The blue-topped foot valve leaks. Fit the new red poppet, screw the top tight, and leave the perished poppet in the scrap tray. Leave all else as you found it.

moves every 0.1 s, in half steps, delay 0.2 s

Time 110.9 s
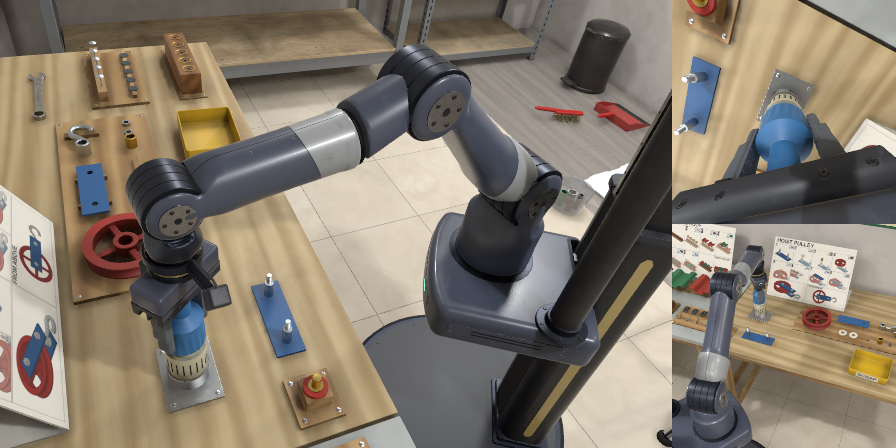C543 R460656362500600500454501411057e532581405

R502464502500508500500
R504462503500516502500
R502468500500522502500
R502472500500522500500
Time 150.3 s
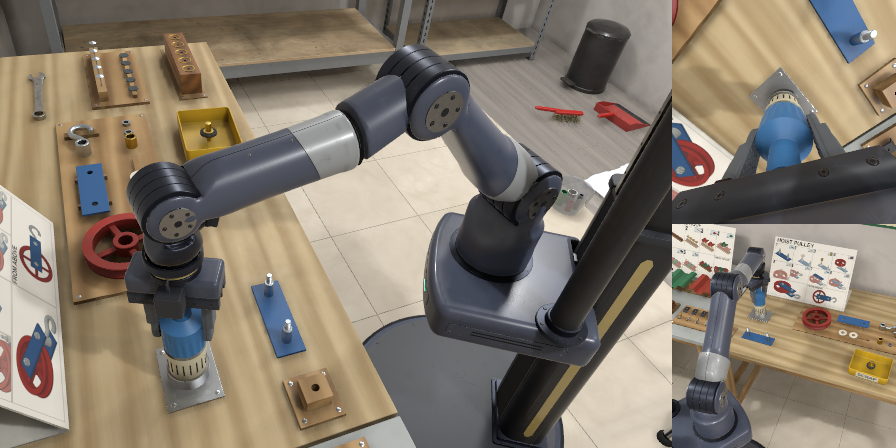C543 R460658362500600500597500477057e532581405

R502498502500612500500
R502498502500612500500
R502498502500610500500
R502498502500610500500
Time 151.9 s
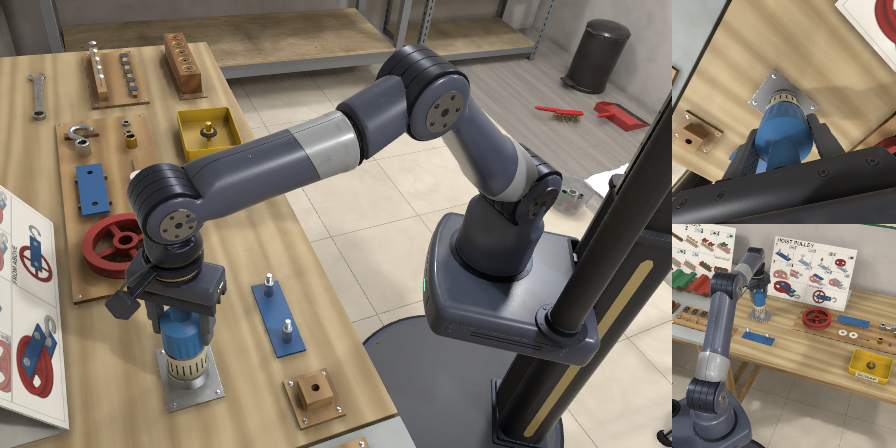C543 R460658362500600500408500540057e532581405

R502498502500540500500
hold
hold
hold
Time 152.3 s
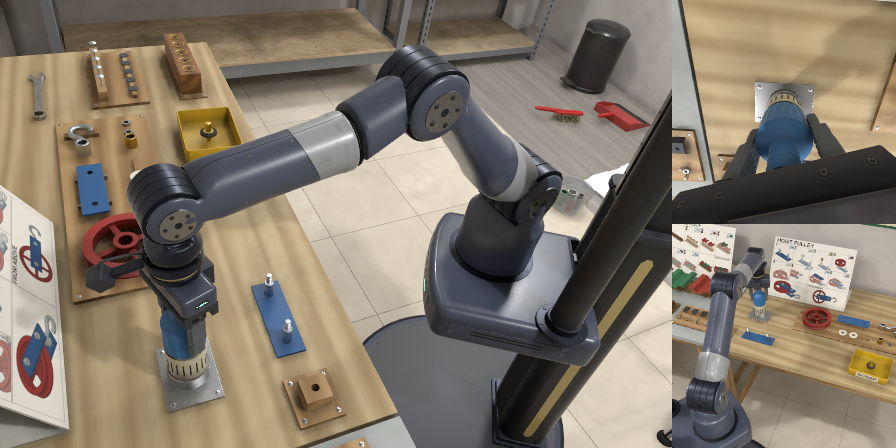C543 R460658362500600500434500575057e532582405

R502498502500502500511
R502498502500498500500
R502498500500474500500
R502498500500444500500
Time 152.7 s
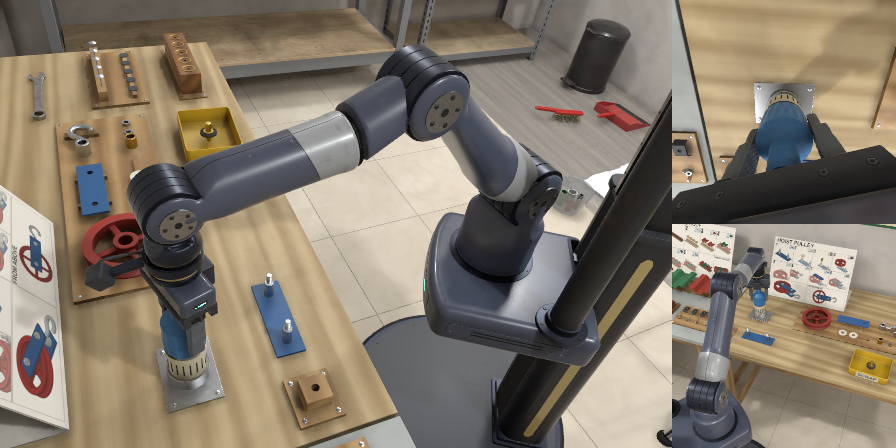C543 R460658363500600500434500575068e532582405

R502498500500418500500
R502498500500400500500
R502500500500392500500
R502498502500390500500
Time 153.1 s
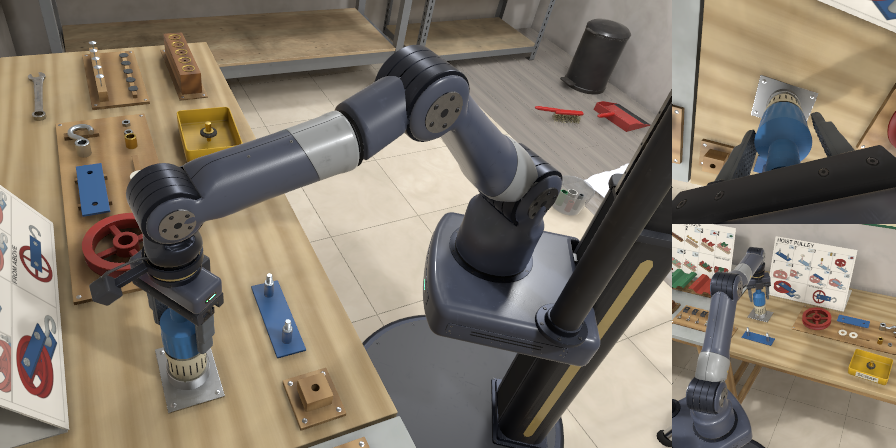C543 R460658362500600500407500536068e531582405

R504498503500388500500
R504498503500390500500
R502498500498392500500
R502498500498390500500
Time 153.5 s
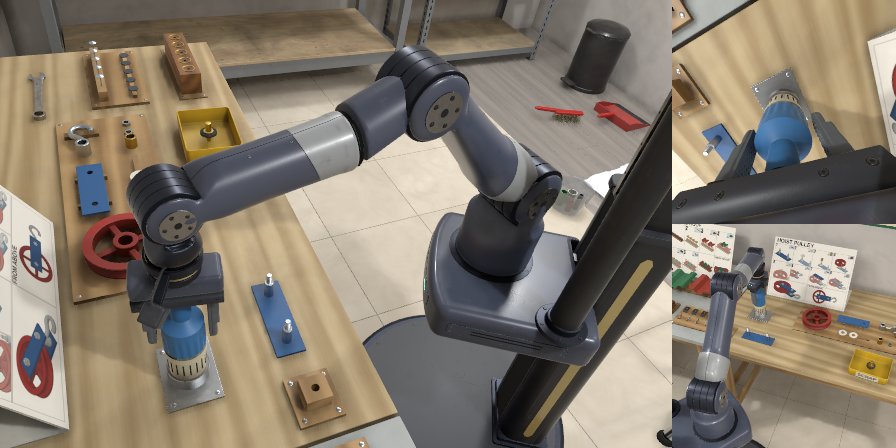C543 R460658362500600500410500456068e532581405

R502498502500388500500
R502498502500390500500
R502498500500390500500
R502498502500392500500
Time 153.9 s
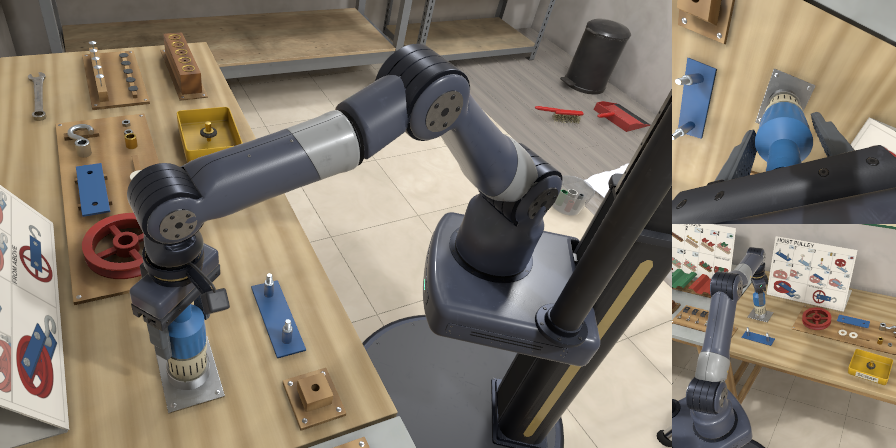C543 R460658362500600500482500402068e532582405

R502498502500390500500
R502498502500388500500
R502498500500390500500
R502498500500392500500
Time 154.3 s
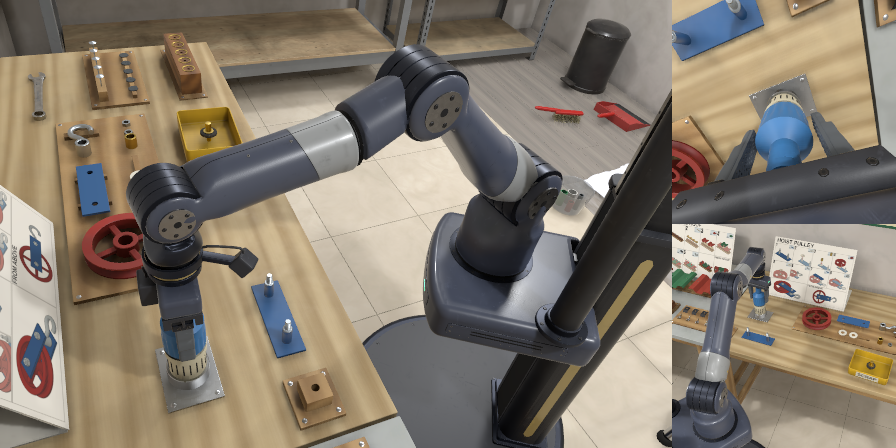C543 R460658363500600500560500420068e531582405

R502498500500390500500
R502498502500390500500
R502498502500390500500
R502498502500390500500
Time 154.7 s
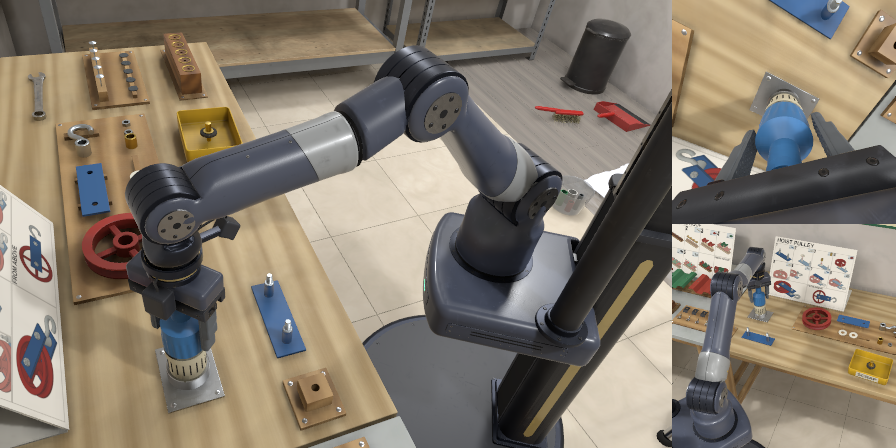C543 R460658362500600500598500480068e531582405

R502498500500390500500
R502498500500390500500
R502498502500390500500
R502498502500388500500
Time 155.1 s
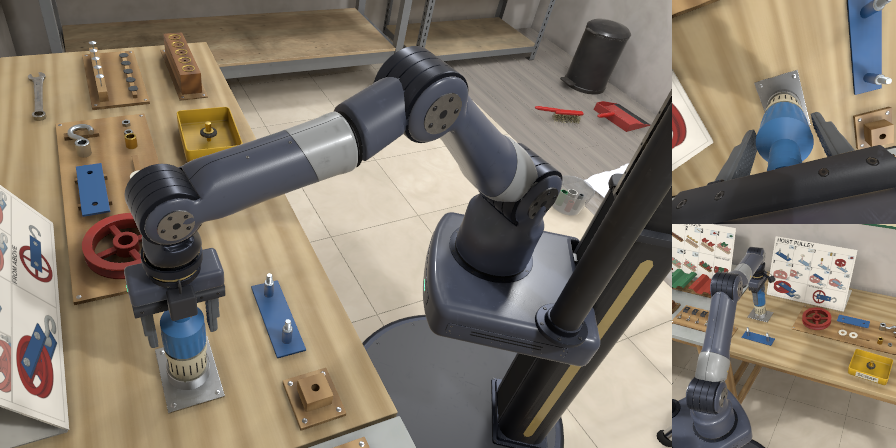C543 R460658362500600501575499566068e531582405

R502498502498388500500
R502498500498394500500
R502498502500410500500
R504498501500428502479
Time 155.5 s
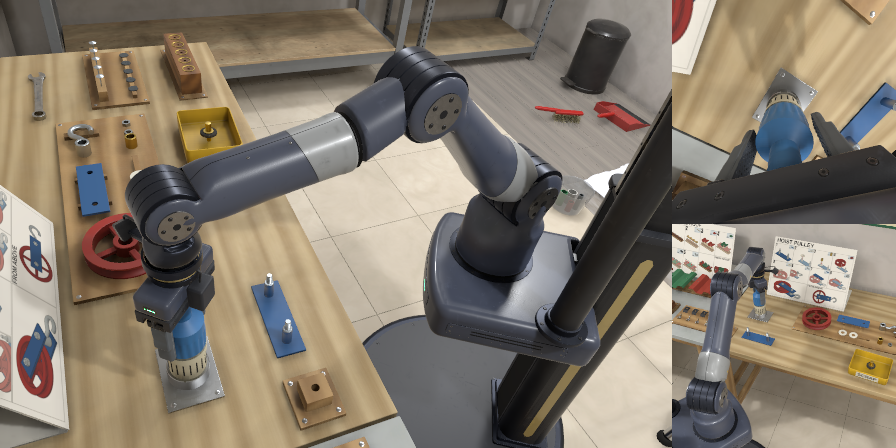C543 R460658362500600500512500599068e531582405

R502498500500456502500
R502498502500486500500
R502498502500522500500
R502498502500556500500
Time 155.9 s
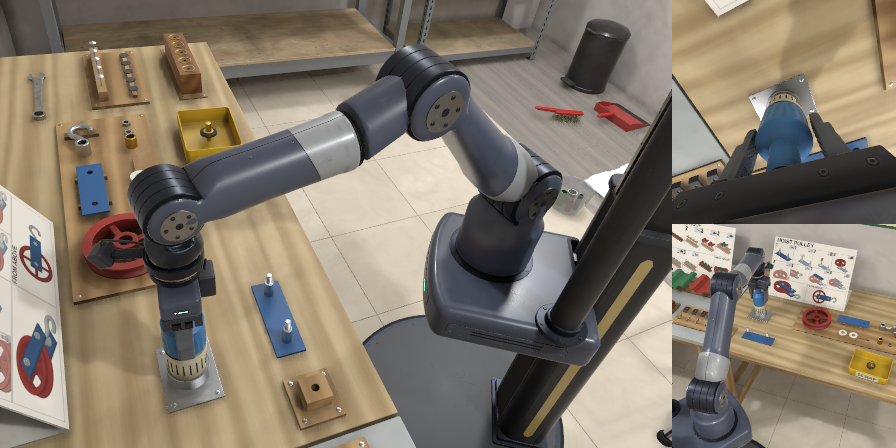C543 R460658362499600500468499595058e532582405

R502498502500584500500
R502498502500602500500
R502498500500608500500
R502498500500610500500
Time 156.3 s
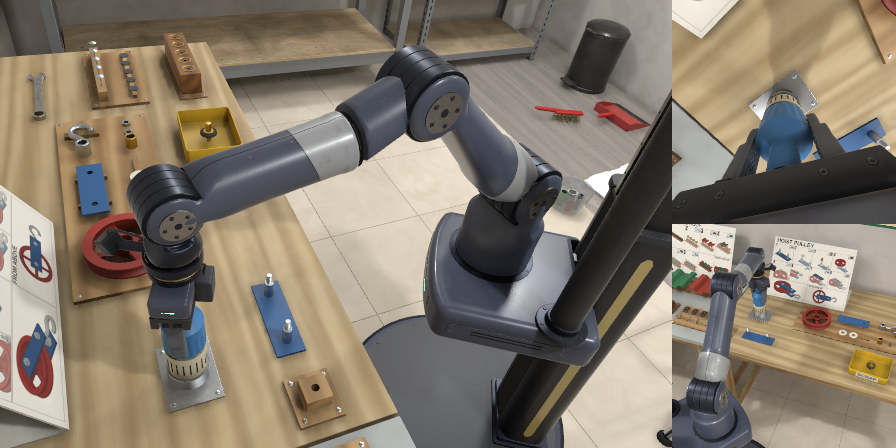C543 R460658362500600500514500599057e531582405

R502498500500610500500
R502498500500612500500
R502498500500608500500
R502498500500610500500
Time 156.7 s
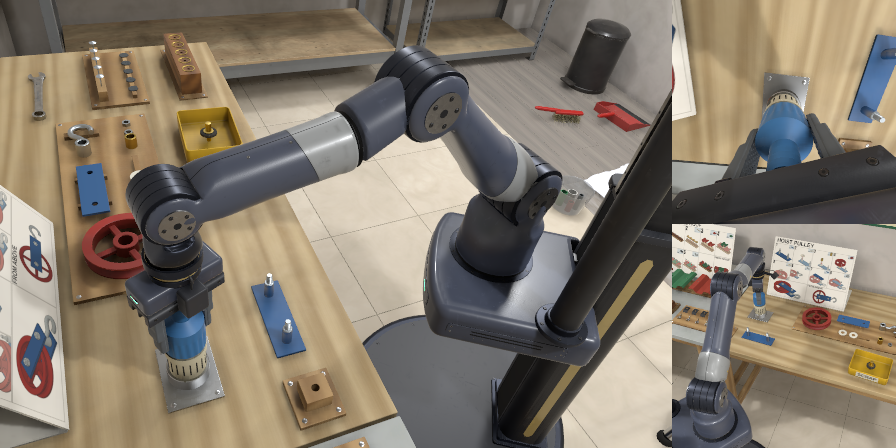C543 R460658363500600500583500556057e531582405

R502498500500610500500
R502498500502610500500
R502498500502612500500
R502498500500610500500
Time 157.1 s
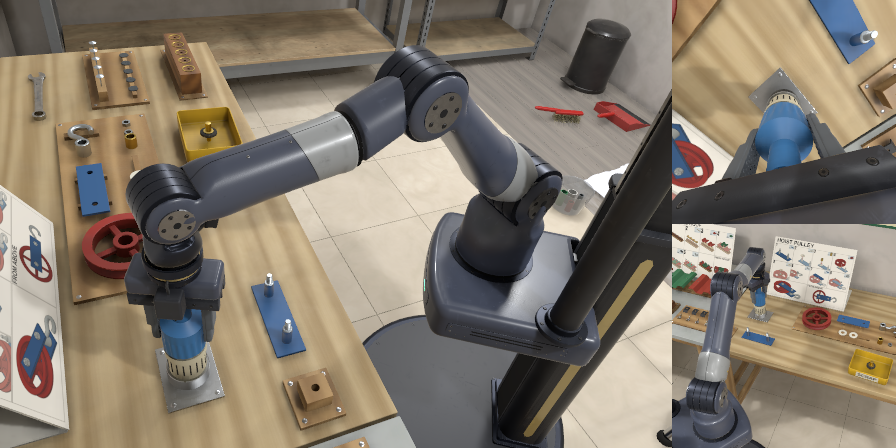C543 R460658362501600500597499478057e531582405

R502498500500610500500
R502498502502610500500
R502498502502610500500
R502498502502610500500
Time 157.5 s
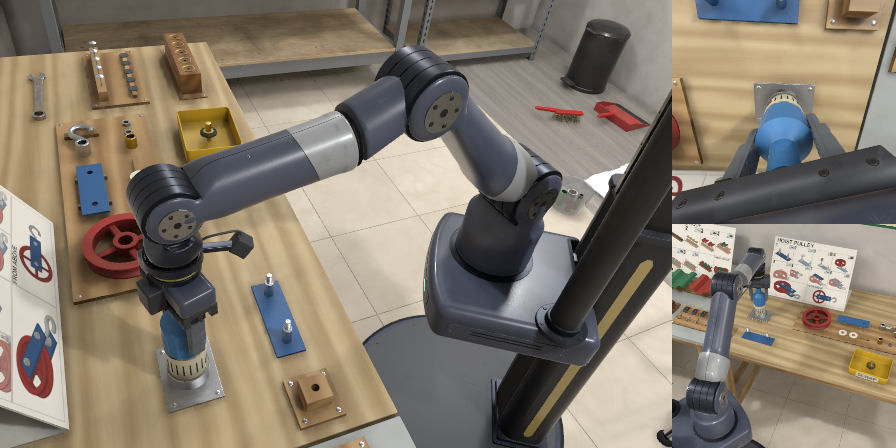C543 R460658362501600500549499413057e531582405

R502498502502612500500
R502498502502612500500
R502498502502610500500
R502498502502612500500
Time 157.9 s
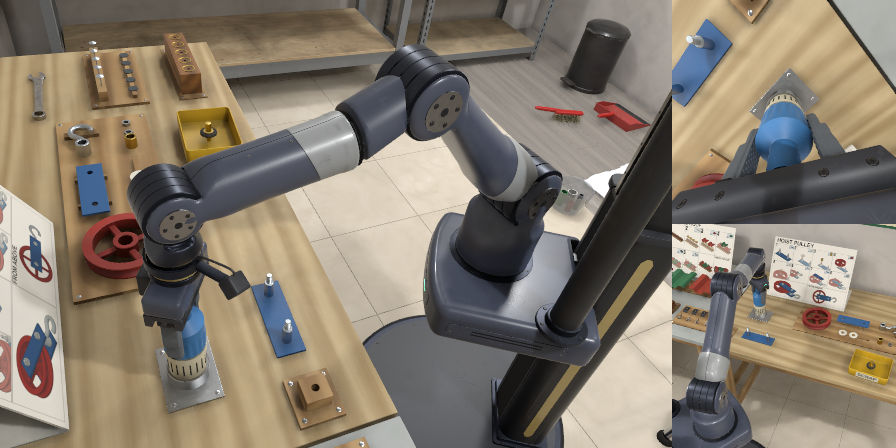C543 R460659362500600499469499405057e532581405

R502498502502610500500
R502498502502610500500
R502498502500610500500
R502498502500612500500
